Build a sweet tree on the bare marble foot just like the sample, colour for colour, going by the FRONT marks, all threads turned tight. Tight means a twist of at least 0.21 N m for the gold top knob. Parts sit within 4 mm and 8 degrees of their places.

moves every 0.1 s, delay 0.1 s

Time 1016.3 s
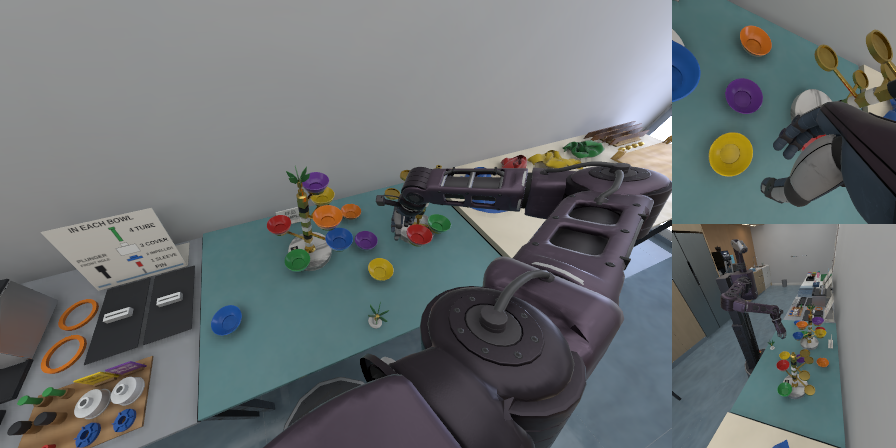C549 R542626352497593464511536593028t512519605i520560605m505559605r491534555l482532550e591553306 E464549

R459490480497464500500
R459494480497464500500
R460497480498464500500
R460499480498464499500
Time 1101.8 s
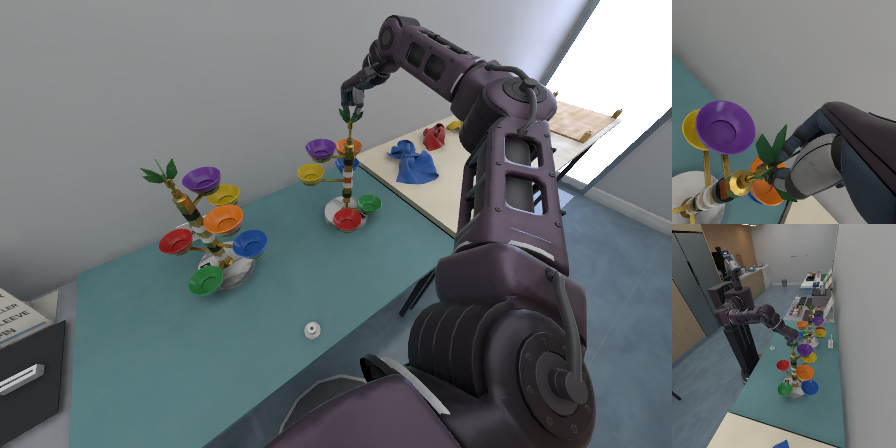C549 R510567404498600502430497572002t513528604i513548605m505538553r492535548l482535543e558536329 E464549

R499505498
R499505498
R499506499
R500506499
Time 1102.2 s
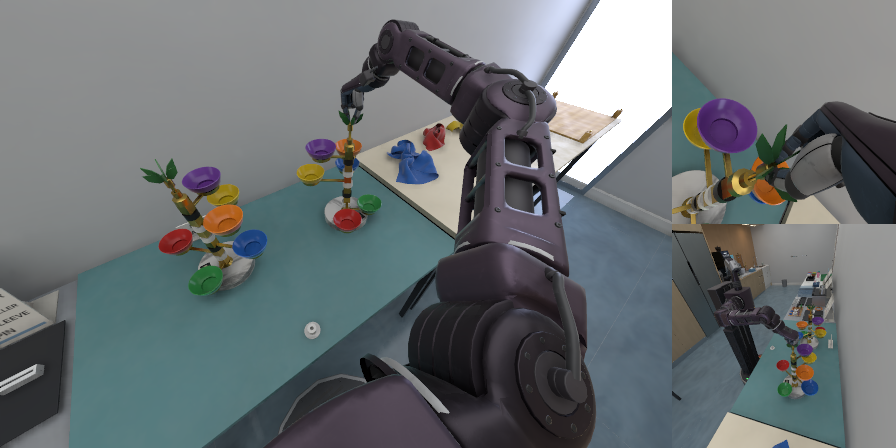C549 R510569403498600501430497572002t513528604i513548605m505538553r492535548l482535543e558537329 E464549

R500506499
R500504498
R499502498
Rt501514495r500501499
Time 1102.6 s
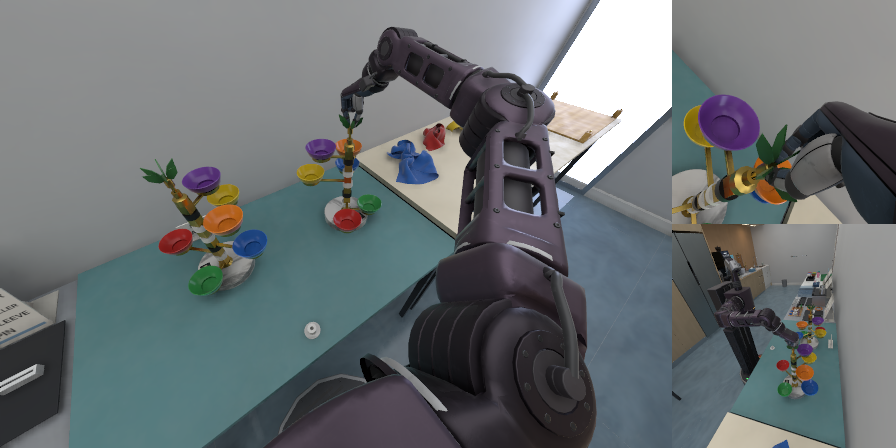C549 R510571404498600501430497572002t513528604i513548605m505538553r492535548l482535543e559537329 E464549

hold
hold
Rt500507498i501493498
Rt501500500i500499500r500499500
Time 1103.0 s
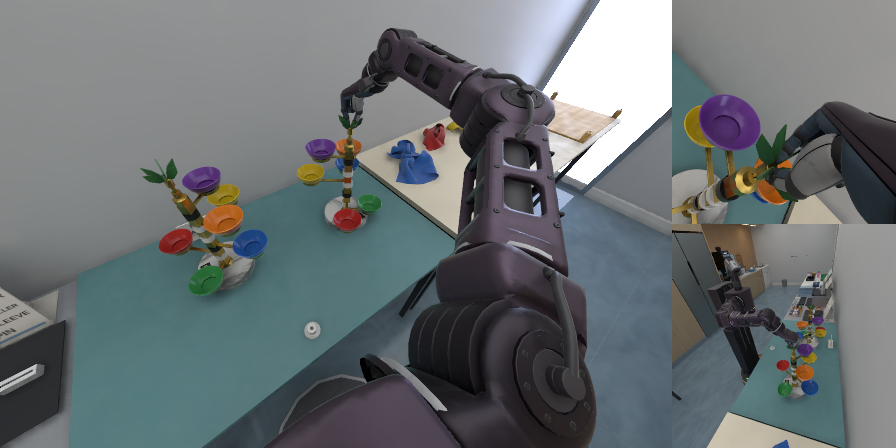C549 R510571404498600502430497572002t513529604i513548605m505538553r492536547l482535543e559538329 E464549

Rt501498500i500502500
Rt501496500i500504500
Rt500490500i499512500m500500502r500500501l500500501
Rt500475500i500526499m500499505r500499503l500499503
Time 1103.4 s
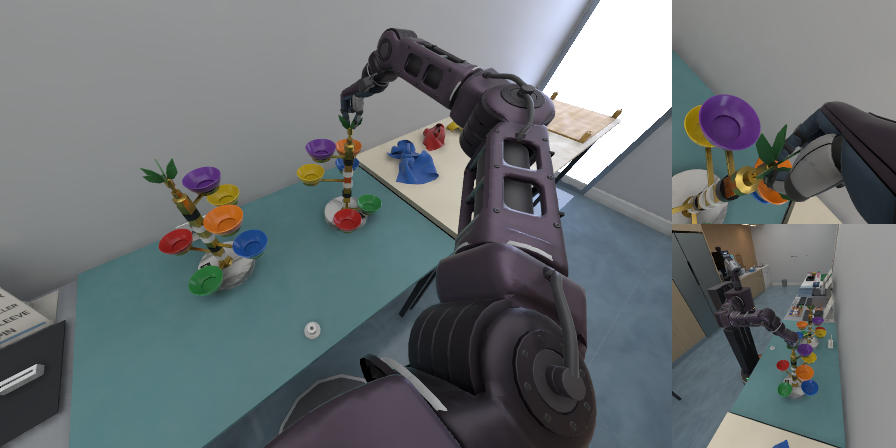C549 R510571404498600501430497572008t513525604i513552605m505538553r492535547l482535543e559537329 E464549

Rt500467499i500534498m500499503r500499506
Rt500474499i501525499m500500505l500499504
Rt499485498i500513498m500500505
Rr500500502l501499503
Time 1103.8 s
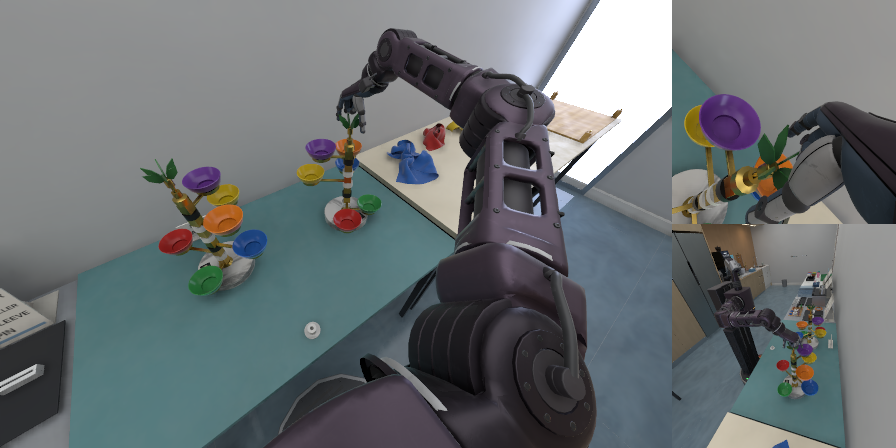C549 R510571404498600501430497572058t513492604i513587604m505537559r492534553l482533547e559538329 E464549

Rt500499500r500500502
Rm500500501
Rl500500501
hold
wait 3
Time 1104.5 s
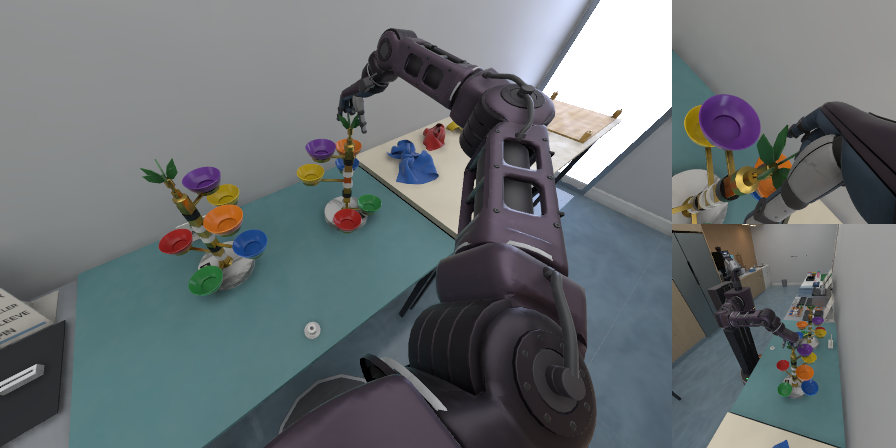C549 R510571404498600501430497572059t513490603i513585605m505537562r492534555l482533550e559538329 E464549

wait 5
R500497498
R500493498e500495499
R500486499e498492498
R500478499
R502473501
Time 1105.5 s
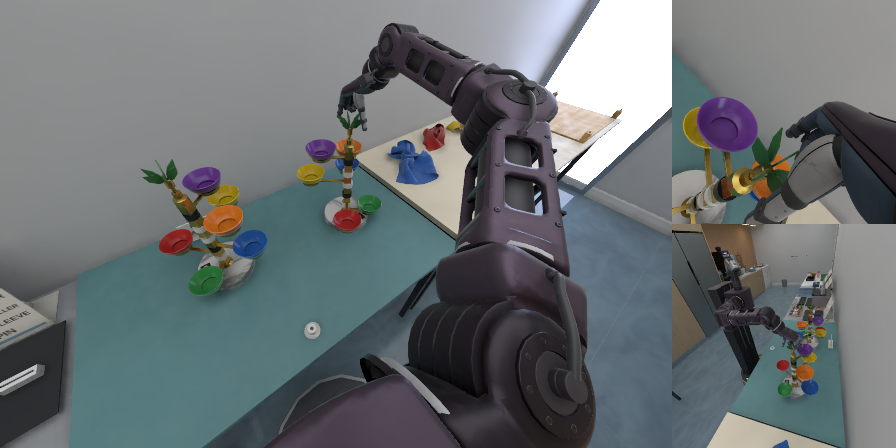C549 R510568404498600502430497572059t513490603i513585605m505537562r492534555l482533550e559536329 E464549

R506468505500500501500
R510469510
R514472513
R514480513
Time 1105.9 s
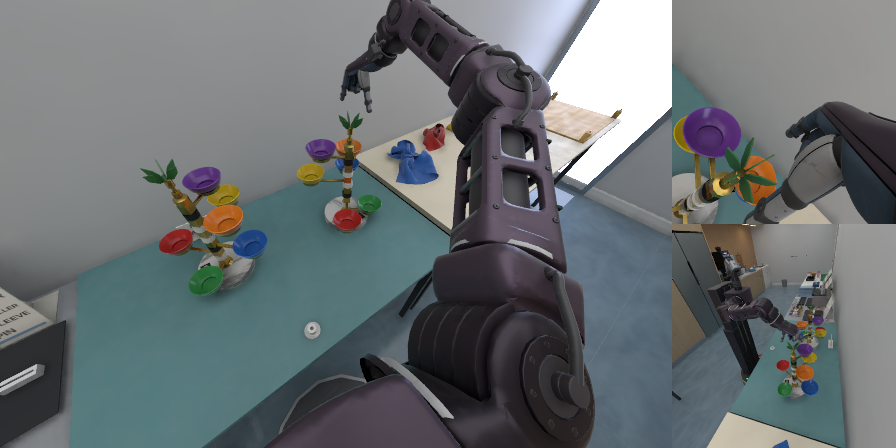C549 R513557406497600501430497572059t513490603i513585605m505537562r492534555l482533550e554532330 E464549

R512486511
R508492506
hold
R501499499
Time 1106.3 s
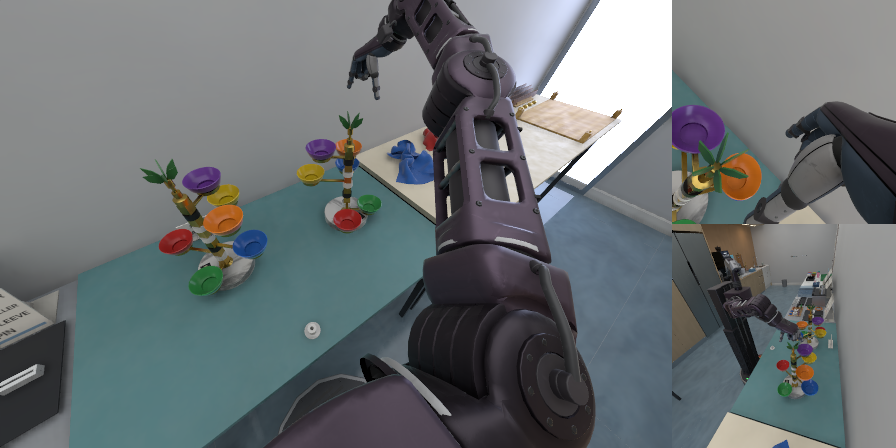C549 R517553410496600501430497572059t513490603i513585605m505537562r492534555l482533550e543529332 E464549

hold
hold
hold
hold
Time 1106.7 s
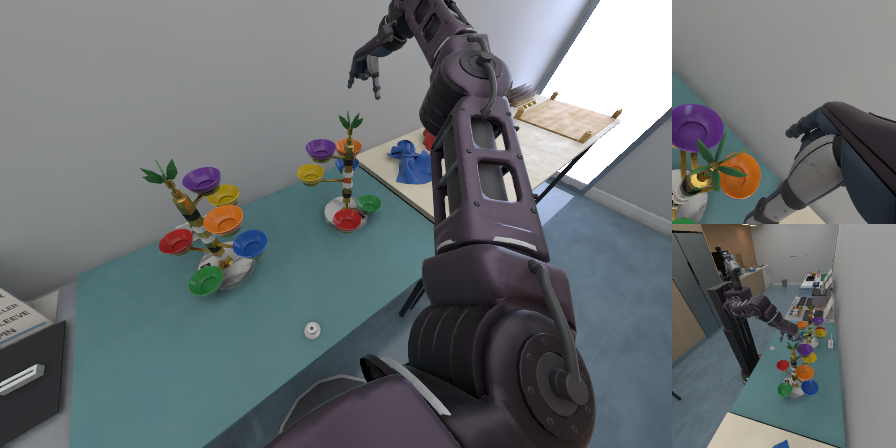C549 R517553411497600501430497572059t513490603i513585605m505537562r492534555l482533550e542529332 E464549

hold
hold
hold
hold
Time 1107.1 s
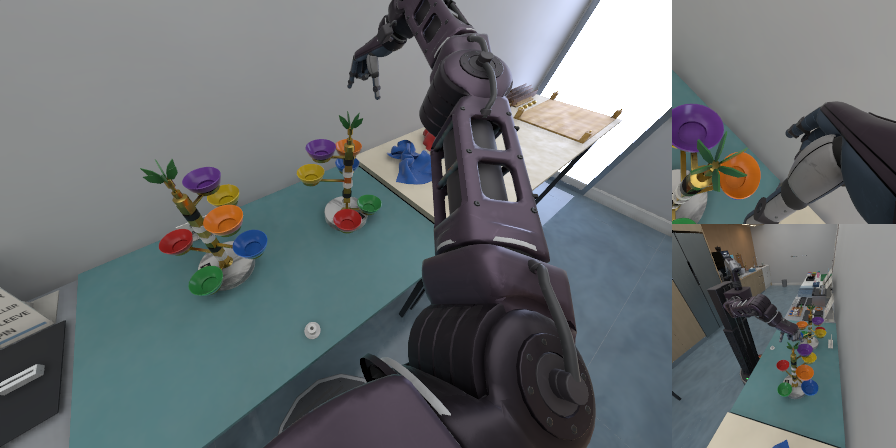C549 R517553411497600501430497572059t513490603i513585605m505537562r492534555l482533550e542529332 E464549

done
